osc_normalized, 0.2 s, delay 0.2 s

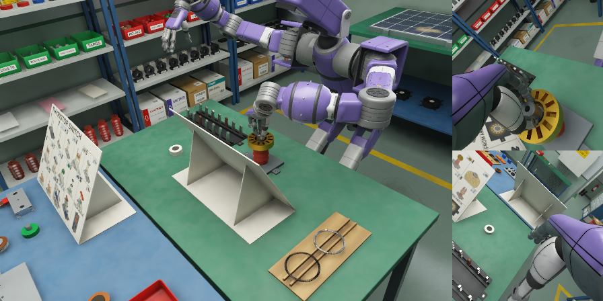R 445 -466 337, 0 0 -100, 97 25 0, 96, tips 15 -12 123, 21 106 124, 4 106 125, -13 107 122. L 462 6 128, 2 -1 -100, 41 91 0, 19, tips 16 -30 124, 24 -65 125, 6 -63 125, -10 -42 56. Base. Camera 1175 740 794, -49 -65 -58, -76 64 -7

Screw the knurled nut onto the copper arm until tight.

[0.000, 0.000, 0.000, 0.000, 0.000, 0.000, -1.00, 0.000, 0.000, 0.000, 0.000, 0.000, 0.000, 0.000, 0.000, 0.000, 0.000, 0.000, 0.000, 0.000, 0.000, 0.000, -0.005, 0.004, -0.689, 0.91, 0.000, 0.000, 0.000, 0.000, 0.000, 0.000, 0.000, 0.000, 0.000, 0.000, 0.000, 0.000, 0.000, 0.000, 0.000]
